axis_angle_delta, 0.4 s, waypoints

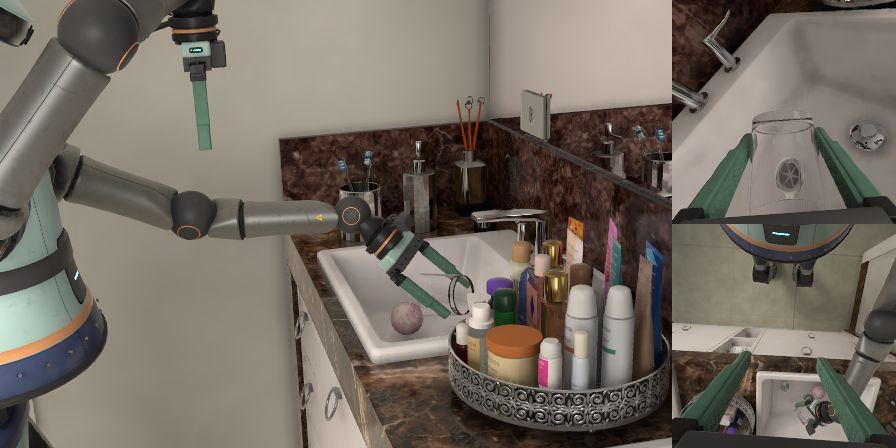R 347 25 354, 0 0 -100, 0 100 0, 80. L 752 150 9, 71 -31 -64, -63 -69 -36, 73. Camera 349 -1285 600, 13 95 -29, 99 -16 -5

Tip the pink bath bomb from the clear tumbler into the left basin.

right position: -0.1 0.0 0.0
left position: 0.0 0.0 -0.1; rotation: -0.88 -0.03 0.48 6.0; gripper: 6.4
